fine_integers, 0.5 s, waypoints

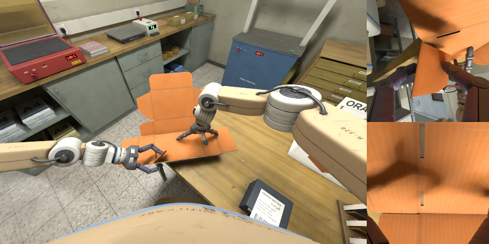R 438 -71 856, 14 3 -99, -15 99 1, 126, tips 0 -102 126, 0 102 128. L 299 103 901, 13 -82 -56, 98 2 19, 37, tips 0 31 146, 0 -23 147. Base. Head 0 52. Camera 90 2 1431, 62 0 -78, 0 -100 0
43816,-7145,85560,-2249,29885,301,12610,0,-10196,12592,0,10224,12848,29943,10297,90075,16437,15252,-6697,3719,0,3121,14564,0,-2257,14653,0,0,0,9,9015

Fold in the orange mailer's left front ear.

43607,-7354,84350,-2311,29904,191,12610,0,-9698,12892,0,9477,13408,29943,10297,89875,16224,15441,-6867,2894,0,3139,14568,0,-1352,14657,5,-4,-1,9,9013
